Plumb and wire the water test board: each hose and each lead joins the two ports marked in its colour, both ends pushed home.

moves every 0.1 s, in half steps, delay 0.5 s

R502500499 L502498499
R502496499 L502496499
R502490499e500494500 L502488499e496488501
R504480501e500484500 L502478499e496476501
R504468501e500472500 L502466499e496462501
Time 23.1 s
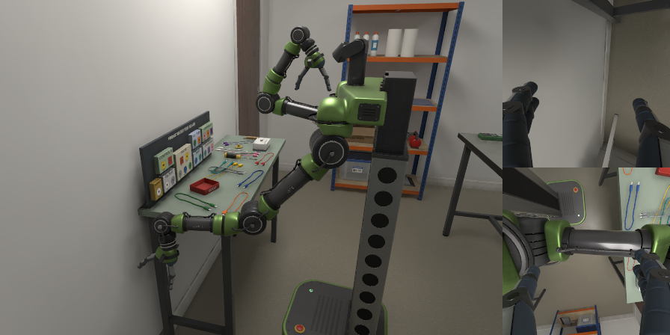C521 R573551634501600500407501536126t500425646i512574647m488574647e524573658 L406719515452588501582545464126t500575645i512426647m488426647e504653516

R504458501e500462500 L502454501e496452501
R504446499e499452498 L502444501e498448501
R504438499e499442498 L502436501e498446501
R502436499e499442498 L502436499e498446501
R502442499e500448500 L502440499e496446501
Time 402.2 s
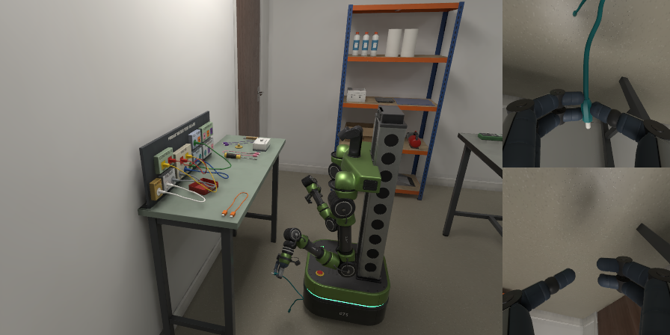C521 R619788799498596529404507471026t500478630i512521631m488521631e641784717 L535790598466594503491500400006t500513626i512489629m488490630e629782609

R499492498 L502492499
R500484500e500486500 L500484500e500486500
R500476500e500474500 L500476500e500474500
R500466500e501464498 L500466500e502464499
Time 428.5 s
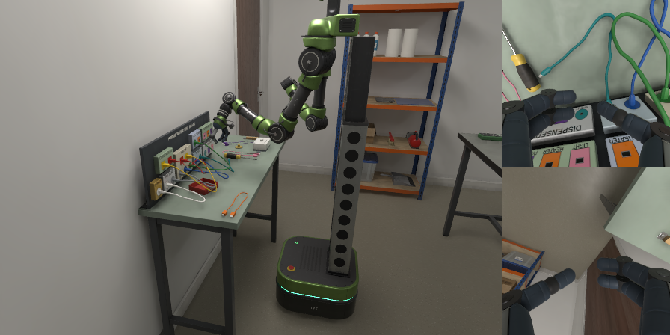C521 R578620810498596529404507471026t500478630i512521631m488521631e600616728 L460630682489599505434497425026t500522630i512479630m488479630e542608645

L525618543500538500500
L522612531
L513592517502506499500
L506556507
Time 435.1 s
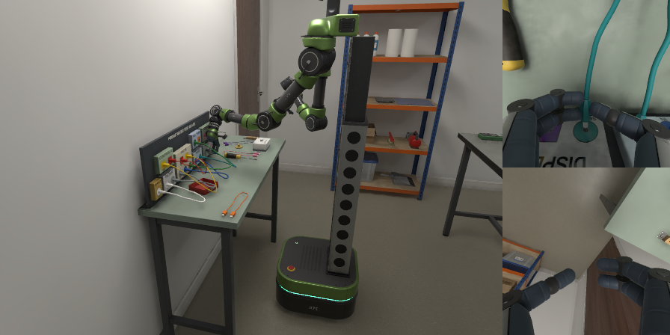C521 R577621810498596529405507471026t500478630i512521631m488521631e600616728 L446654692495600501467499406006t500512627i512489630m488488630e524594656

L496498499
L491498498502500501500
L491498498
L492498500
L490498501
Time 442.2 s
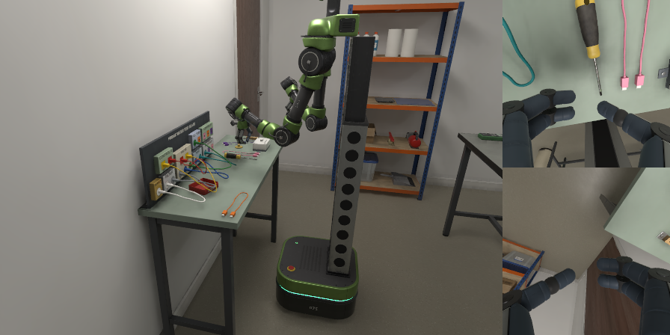C521 R577621810498596529405507471026t500478630i512521631m488521631e600616728 L496640703509599496547500588026t500522630i512479631m488479630e549611639

hold
hold
B500496500
B500484500
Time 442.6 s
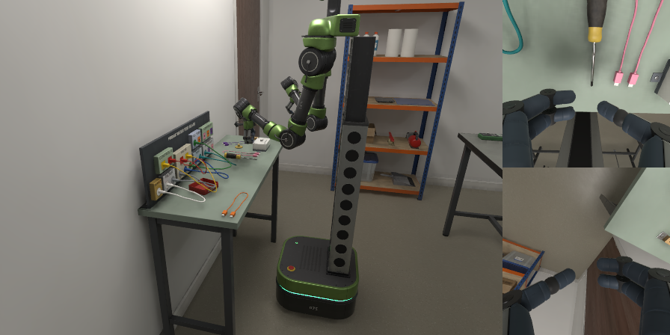C521 R578620810498596529404507471026t500478630i512521631m488521631e600616728 L502640703511599496532500595026t500522630i512479631m488479630e553613637

L502498501 B500470500
B500461500
B500462500
B500471500
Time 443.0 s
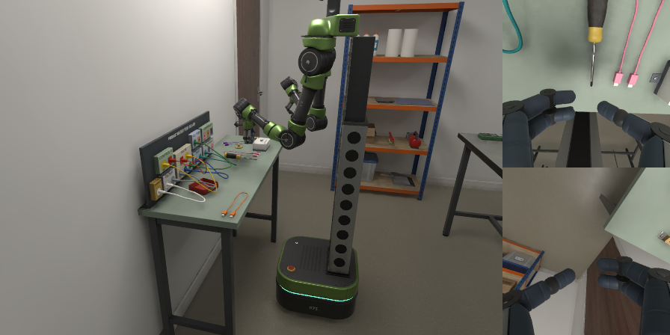C521 R577621810498596529404507471026t500478630i512521631m488521631e600616728 L502640703511599496532500595026t500522630i512479631m488479630e553613637

B500486500
hold
hold
hold
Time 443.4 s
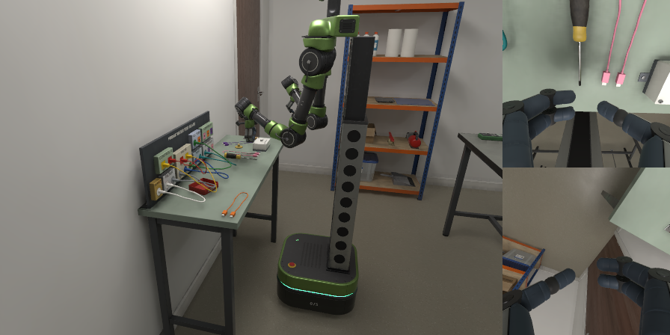C521 R581620823498596530405507471026t500478630i512521631m488521631e604616743 L505640716511599497532500595026t500522630i512479631m488479630e557613652

hold
hold
hold
hold
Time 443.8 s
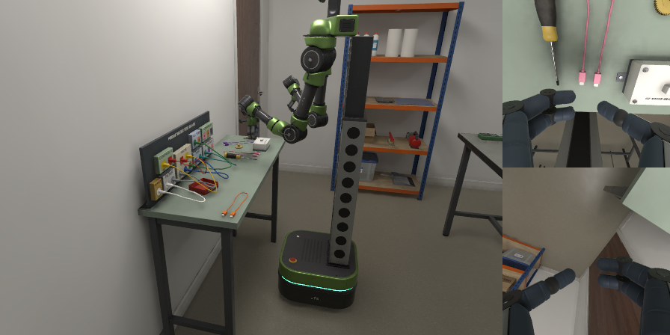C521 R582621829498596529404507471026t500478630i512521631m488521631e605616746 L507640722511599496532500595026t500522630i512479631m488479630e558613655

hold
hold
hold
hold
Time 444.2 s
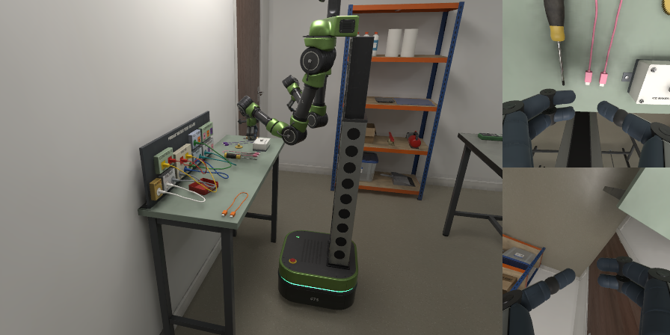C521 R582621828498596529405507471026t500478630i512521631m488521631e605616746 L507640722511599496532500595026t500522630i512479631m488479630e558613655

hold
L502518499
L501540498
L503566497
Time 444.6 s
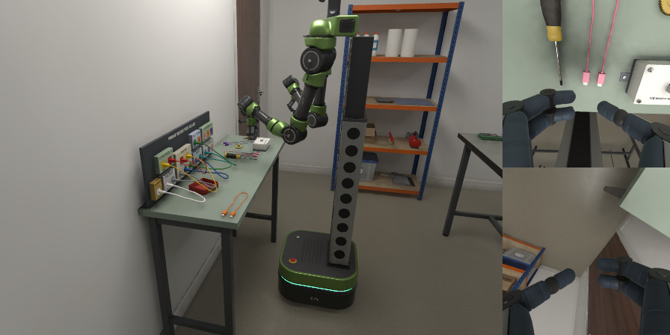C521 R582620828498596529405507471026t500478630i512521631m488521631e605616746 L507640721511599497532500595026t500522630i512479631m488479630e558613655

L503580497
L504576499501502502500
L502562499
L502538499
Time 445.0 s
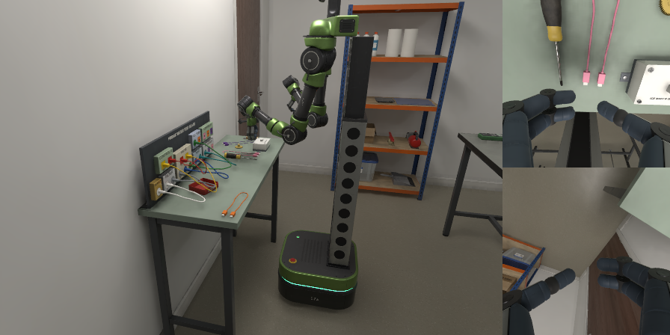C521 R582621828498596529405507471026t500478630i512521631m488521631e605616746 L507641722511599496532500595026t500522630i512479631m488479630e558613655

hold
hold
hold
hold
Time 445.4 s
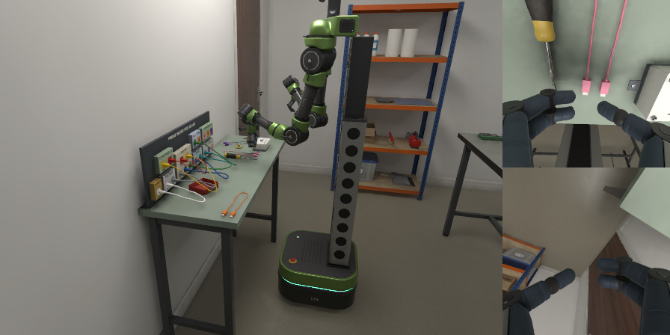C521 R582620828498596529405507471026t500478630i512521631m488521631e605616746 L507653722511599496532500595026t500522630i512479631m488479630e560613653

L502516493
L502534487
L502544487
L500540494
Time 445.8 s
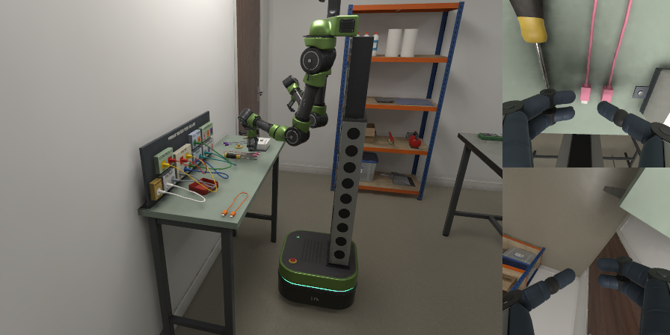C521 R582620828498596529405507471026t500478630i512521631m488521631e605616746 L507658722511599496533500594026t500522630i512479631m488479630e561614652

L502530499
L503522503
L504516505500502500500
L504514505
hold
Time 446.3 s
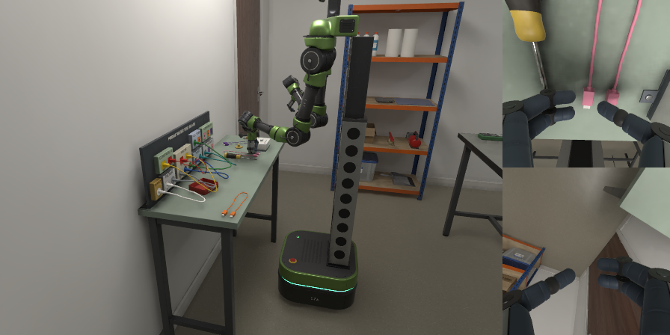C521 R582620828498596529405507471026t500478630i512521631m488521631e605616746 L507664720511599496533500594026t500522630i512479631m488479630e562614651

hold
hold
Lt500497501i500504501m500504500
Lt500496501i500510501m500505500
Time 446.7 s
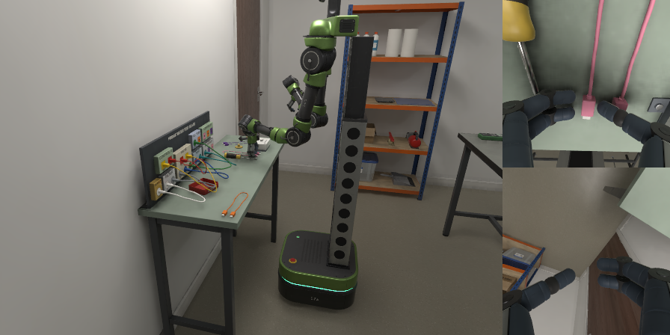C521 R582620828498596529405507471026t500478630i512521631m488521631e605616746 L507668721511599496533500594026t500522630i512479631m488479630e562614652

Li500505500m500505500
R501498498 Lt500496500i500505500m500505500
Lt500496500i500503500m500505500
Lt500501501i500500501m500500499
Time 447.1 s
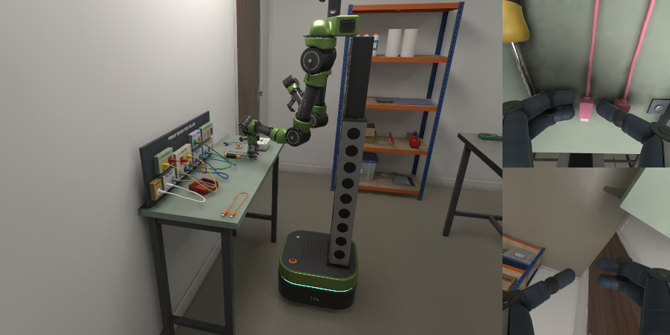C521 R582620828498596529405507471026t500478630i512521631m488521631e605616746 L507668721511599496534500594024t500521629i512479630m488479630e562614652

Lt500497498i500503498m500502498
Lt500492496i500506497m500506497
Lt500489494i500508496m500508496
hold
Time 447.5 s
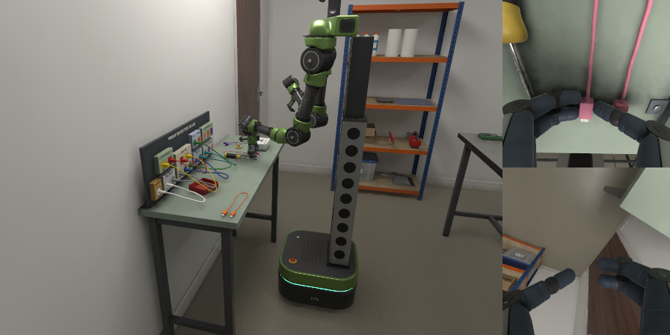C521 R582621828498596529405507471026t500478630i512521631m488521631e605616746 L507668722511599497534500594013t500516629i512486630m488485631e562614652

Li500509496m500508496
hold
hold
L501488498
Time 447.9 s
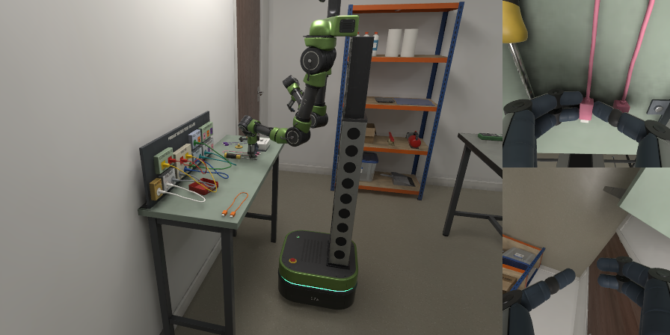C521 R582620828498596529405507471026t500478630i512521631m488521631e605616746 L507668722511599496534500594011t500514628i512487629m488486630e562614652

L501468498
L501432498
L501408498
L501424498
L501458498
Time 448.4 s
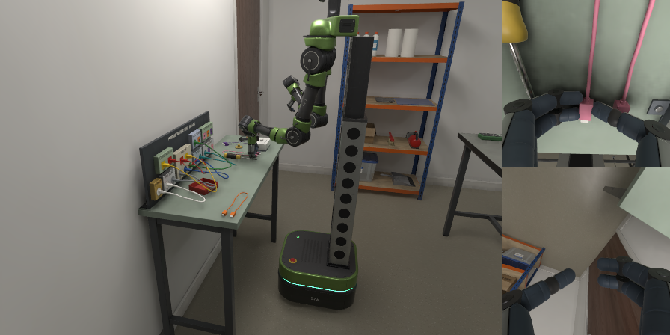C521 R582620828498596529405507471026t500478630i512521631m488521631e605616746 L507668722510599496534500594010t500514627i512487629m488486630e562614652

hold
hold
hold
L501474498
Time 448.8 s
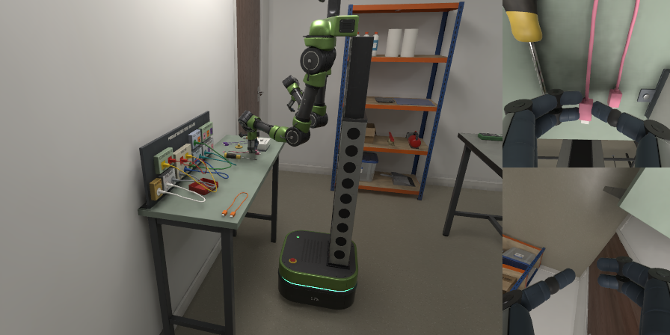C521 R582620828498596529405507471026t500478630i512521631m488521631e605616746 L507659722511599496534500594010t500514627i512487630m488486630e561614652

L501444498501500502500
L500414500503508511500
L502400499506518525500
L502406499506532542500
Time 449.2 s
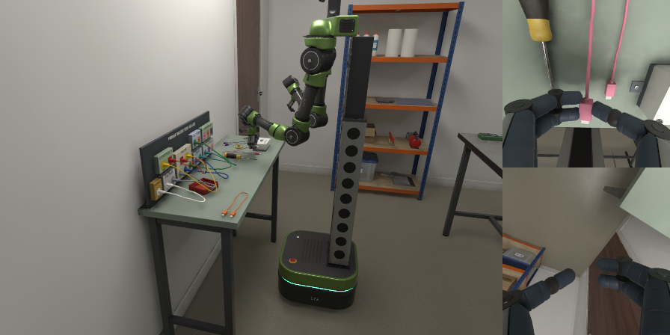C521 R582620828498596529405507471026t500478630i512521631m488521631e605616746 L507654722511599496534500594010t500514627i512487630m488486630e561614653

L503424497506544555500
L505444496502552562500
L505454496498556563500
L505460496496560562500
